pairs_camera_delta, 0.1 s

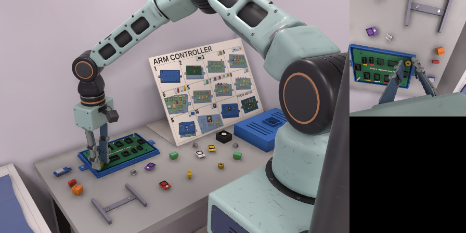R -213 123 994, 1 89 45, -47 40 -78, 26. Base. Camera 598, -1 -89 -45

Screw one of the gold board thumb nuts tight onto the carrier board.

position x=+0 y=+0 z=+0 rotation rx=+0.0 ry=+0.4 rz=+0.2 grip=-26 | base forward=+0 left=+0 turn_left=+0.0
